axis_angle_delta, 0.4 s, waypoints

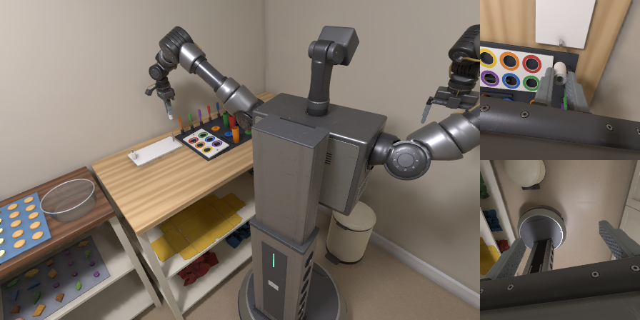R 427 -310 271, 0 0 -100, 0 -100 0, 110. L 66 802 190, 1 0 -100, 26 96 0, 19. Base. Camera -635 -289 754, 60 54 -59, 63 -77 -7

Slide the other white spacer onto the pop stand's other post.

right position: 0.0 0.0 0.0
left position: -1.8 0.2 -6.2; rotation: 0.57 0.82 -0.04 0.3; gripper: 1.3
base: 0.0 0.0 0.0
